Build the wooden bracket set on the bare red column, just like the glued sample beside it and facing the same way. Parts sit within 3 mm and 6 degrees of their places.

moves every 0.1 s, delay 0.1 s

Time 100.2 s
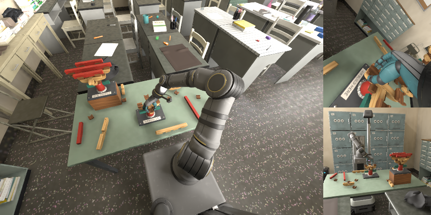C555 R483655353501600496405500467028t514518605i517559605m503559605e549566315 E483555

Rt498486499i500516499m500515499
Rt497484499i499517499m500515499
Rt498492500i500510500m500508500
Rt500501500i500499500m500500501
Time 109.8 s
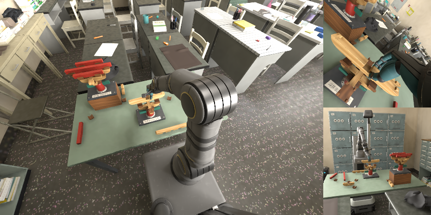C555 R483641368492600496465501594015t514525605i518553606m503552605e523548288 E483555

R502502501
hold
hold
hold
R501505500
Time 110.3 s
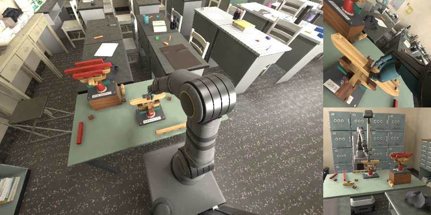C555 R484642369492600496466501594015t514525605i518553606m503552605e523548289 E483555

R501510500
R501512500
R500510501500500501500
R500509500
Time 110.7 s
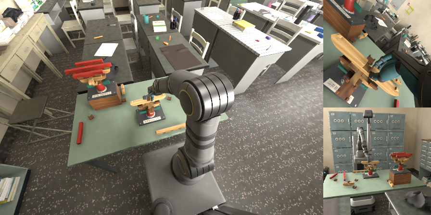C555 R484644368493600496466501594015t514525605i518553606m503552605e523549290 E483555

R500509500
R500509500
R501509501
R501506501
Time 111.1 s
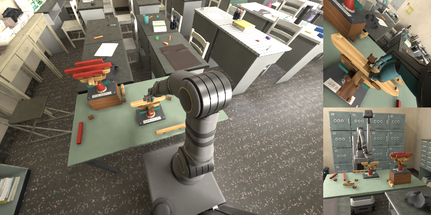C555 R484648368492600496466501594015t514525605i518553606m503552605e523549293 E483555

hold
hold
hold
Rt497486499i500513500m500513500
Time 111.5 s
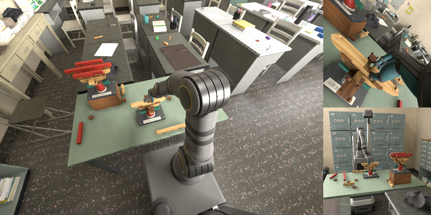C555 R484649369492600496466501594015t514525605i518553606m503552605e523550294 E483555

Rt497482498i500512500m500512499
Ri499511499m500511497
R500500500t498490498i500507499m500508499
Rt499500500i500502500m500503501
